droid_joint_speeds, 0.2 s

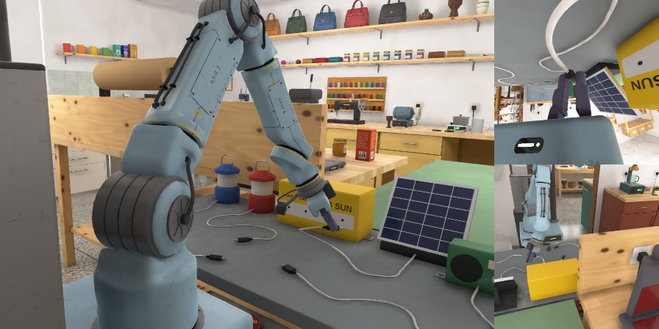R joints -18 35 -18 122 -71 23 117, 537 -57 79, 28 -44 -85, 84 54 -1, 11. Torso joints 515. Base. Camera -252 -448 379, 76 63 -18, 64 -77 2

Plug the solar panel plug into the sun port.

[-0.28, 0.05, -0.43, 0.13, -0.74, -0.71, 0.55, 1.00, 0.000, 0.000, 0.000, 0.00]
